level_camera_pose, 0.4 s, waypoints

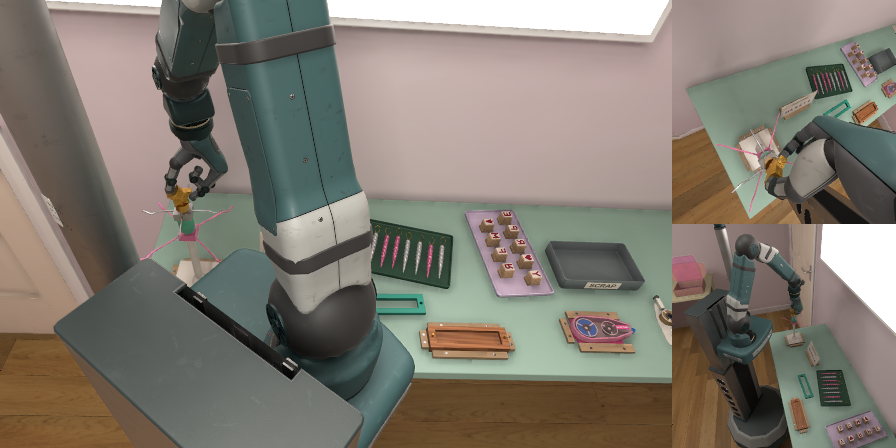R -234 587 628, -57 80 -21, 75 60 28, 17, tips 15 24 124, 15 69 125, 7 45 62. Base. Camera 872, 4 72 69, 100 -6 0
R441647407443580479575560528017t500500500i500500500m500500500 B500500500

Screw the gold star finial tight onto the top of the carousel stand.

R441647406440580494579560508002t502518495i502481494
